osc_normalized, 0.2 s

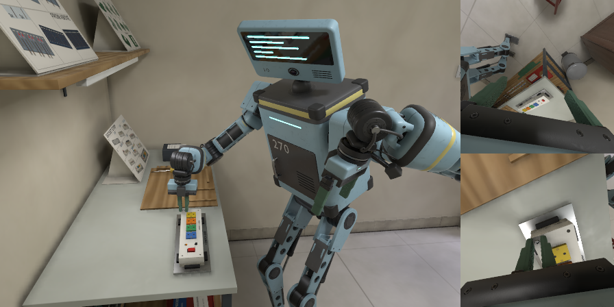R 455 -216 59, 0 0 -100, -83 55 0, 14. L 341 401 363, 5 -25 -97, 98 18 0, 110. Base. Camera 881 819 715, -49 -79 -35, -85 52 2

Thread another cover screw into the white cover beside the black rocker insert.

[-0.005, -0.014, 0.100, 0.000, 0.001, 0.044, 0.75, 0.000, 0.000, 0.000, 0.000, 0.000, 0.000, -1.00, 0.000, 0.000, 0.000]
